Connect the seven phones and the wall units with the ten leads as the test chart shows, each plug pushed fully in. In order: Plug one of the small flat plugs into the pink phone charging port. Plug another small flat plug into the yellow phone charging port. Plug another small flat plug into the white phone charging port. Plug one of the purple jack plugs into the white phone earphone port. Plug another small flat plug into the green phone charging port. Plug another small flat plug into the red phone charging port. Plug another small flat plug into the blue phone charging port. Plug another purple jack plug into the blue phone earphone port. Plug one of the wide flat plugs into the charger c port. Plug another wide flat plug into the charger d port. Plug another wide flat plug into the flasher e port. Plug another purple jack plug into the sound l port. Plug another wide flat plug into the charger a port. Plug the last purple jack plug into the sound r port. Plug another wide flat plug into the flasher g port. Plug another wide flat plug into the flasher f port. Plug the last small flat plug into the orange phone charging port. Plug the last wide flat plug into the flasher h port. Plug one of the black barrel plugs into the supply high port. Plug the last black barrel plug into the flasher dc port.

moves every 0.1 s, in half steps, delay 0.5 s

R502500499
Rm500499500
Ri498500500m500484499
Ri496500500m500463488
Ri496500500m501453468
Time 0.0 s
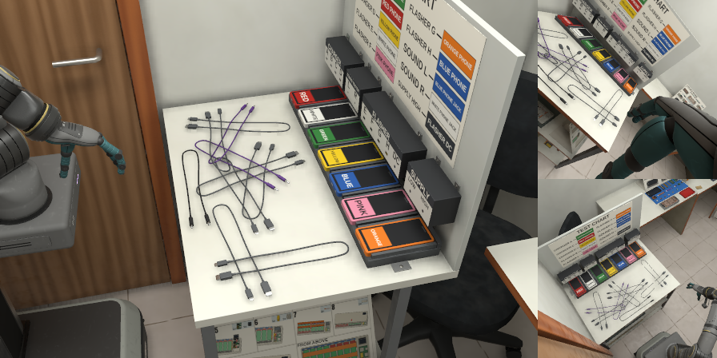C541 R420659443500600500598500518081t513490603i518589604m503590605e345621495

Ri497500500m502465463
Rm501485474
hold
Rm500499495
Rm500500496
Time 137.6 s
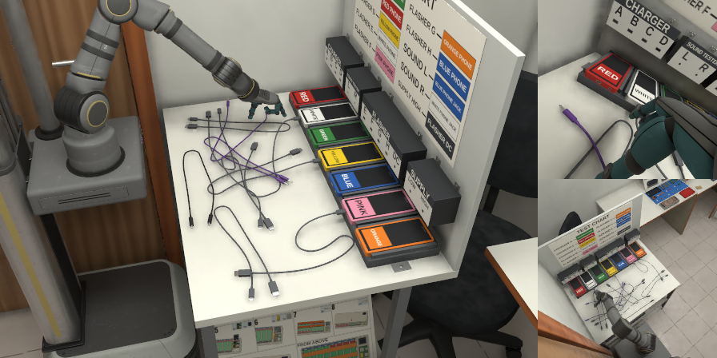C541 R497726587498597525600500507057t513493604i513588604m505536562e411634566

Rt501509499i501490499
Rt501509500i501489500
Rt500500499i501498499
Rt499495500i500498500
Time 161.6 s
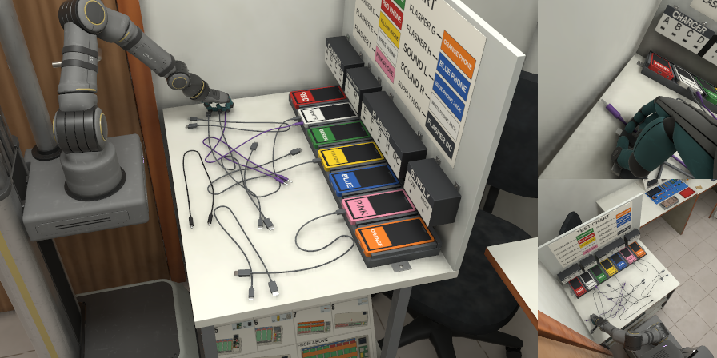C541 R461739609497595531600500508002t516529590i515550591m505537559e392639559

R501480497t500512494i502488494m500500498
Rt500507497i502492497
Rm500501499
Rm500501499
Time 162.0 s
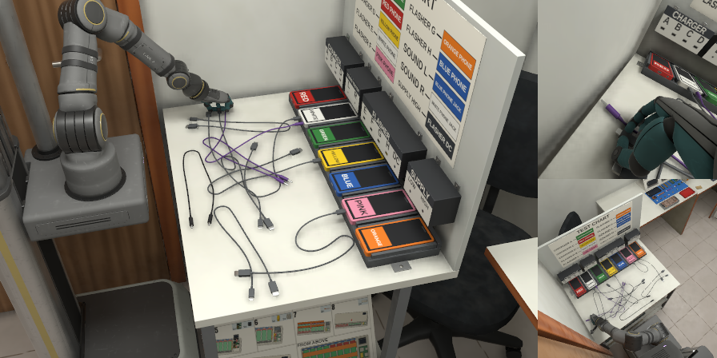C541 R460739609497595531600501508001t516530590i515550591m505537555e391638559

R502498499
hold
hold
hold
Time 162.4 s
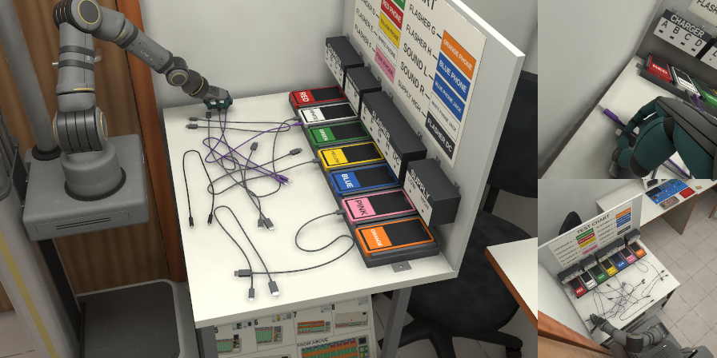C541 R460736609497595531600501508001t515529590i516549592m505537553e389638558

R501482497
R503466497500502500500
R510460489500510500500
R522462480500522500500
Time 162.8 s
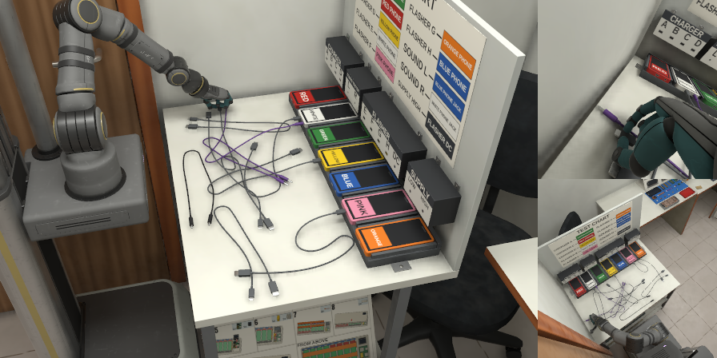C541 R460736609497595531600501508002t515529590i517549592m505538552e389638558

R537460465500538500500e422558536
R547454453500548500500
R554452442499554498500
R556456437499556498500t501509495i500491494
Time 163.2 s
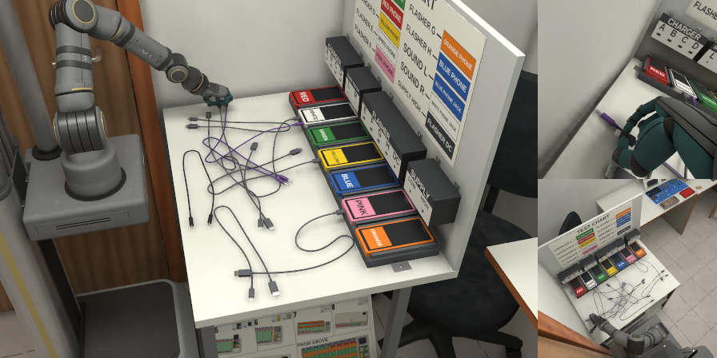C541 R461733609497595531600501508002t515529590i517549592m505538552e386638558

R560466431499556498500t502511494i501490493
R562472427500556500500t502513493i502488492
R564478427500556500500t501512494i502489494
R565484424498556501500t500508496i500493496
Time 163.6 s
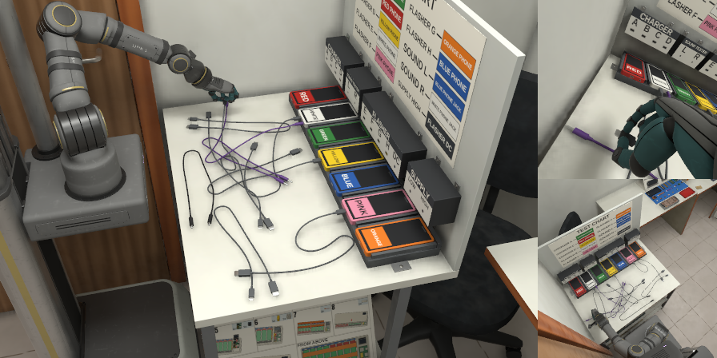C541 R468725601505595531598501481002t515529590i517549592m505538552e373649565

R568492425498556501500
R569496427498556501500
R570502429500556500500t501509496i502492496
R570506431499556498500t501510495i502490495e582552524
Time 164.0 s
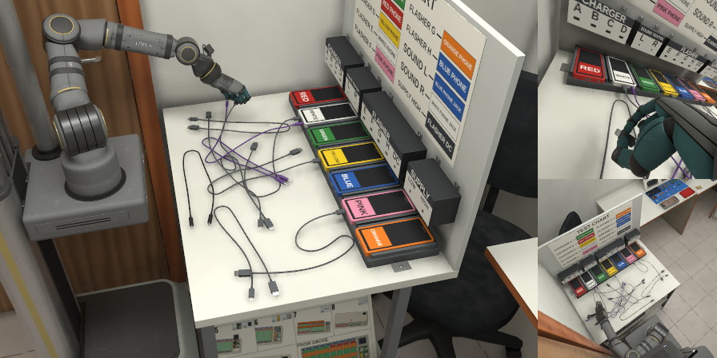C541 R477720590514595528588501453002t516529590i516549592m505538552e372656569

R571512437499556498500t501512494i502489494e590554518
R571518443498556501500t501513492i502487492e595552509
R573526451500554500500t502515491i503486491e607550500
R575532457500554500500t502517490i503485490
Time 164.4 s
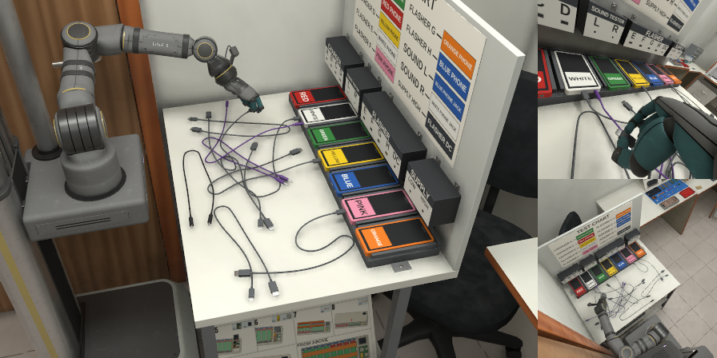C541 R489718578521595521568501426002t515529590i515549592m505538552e381664575

R577540467500546500500
R579546477500538500500
R571546487
R556542493502510499500
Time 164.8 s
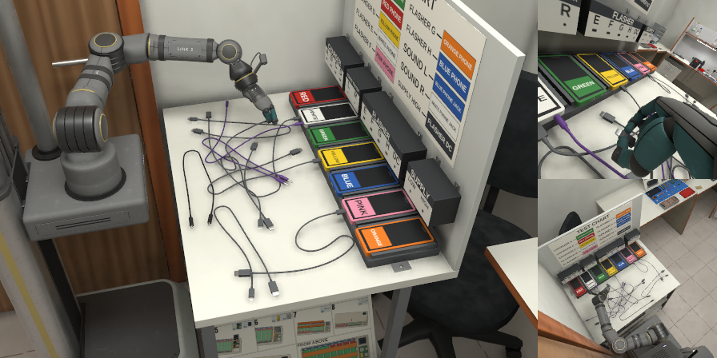C541 R503721566528595511535500406002t516529590i515549592m505538552e400675578

R534526498
hold
Rt501515491i503486491
Rt500510494i502490494
